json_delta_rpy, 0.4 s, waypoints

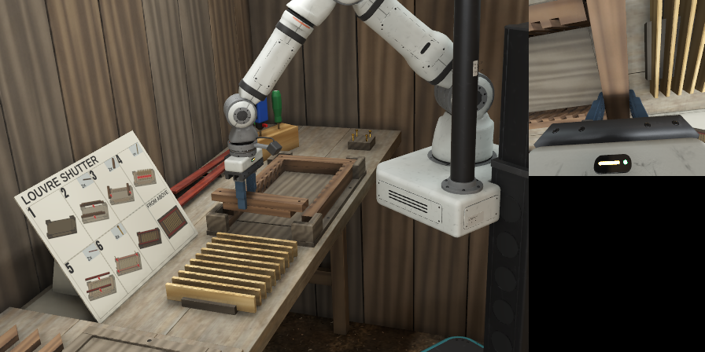R 289 490 91, 1 1 -100, -51 86 0, 39. Base. Camera -1087 1289 769, 79 -49 -36, -55 -83 -7

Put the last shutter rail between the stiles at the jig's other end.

{"arm": {"position": {"x": 3.4, "y": -10.5, "z": -1.2}, "rotation": {"roll": 0.0, "pitch": 0.0, "yaw": 3.5}, "grip": 0.27}}
